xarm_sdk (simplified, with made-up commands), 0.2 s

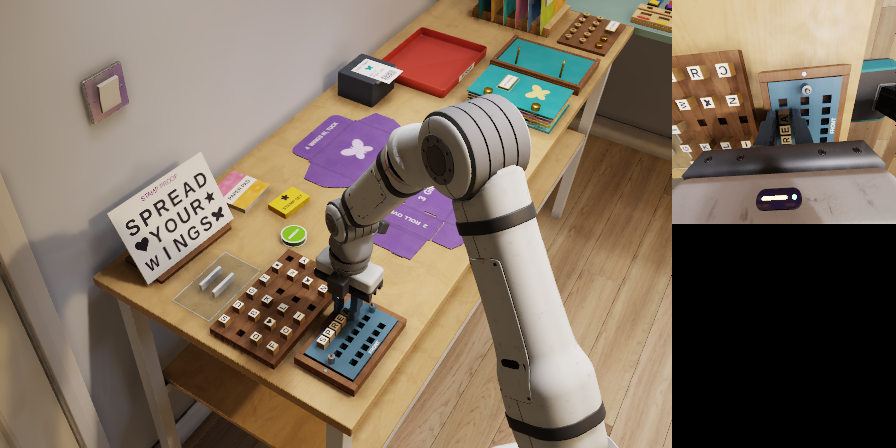R 494 -226 46, 0 0 -100, -100 1 0, 23. Base. Camera 99 466 993, 38 -63 -68, -84 -54 2
arm.set_servo_cartesian([493.8, -225.7, 46.3, -179.9, 0.3, -90.3])
arm.set_gripper_position(175)
base.move(0.0, 0.0, 0.0)

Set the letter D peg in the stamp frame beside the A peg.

arm.set_servo_cartesian([497.6, -221.4, 66.4, -179.8, 0.3, -87.3])
arm.set_gripper_position(206)
base.move(0.2, 0.0, 0.0)
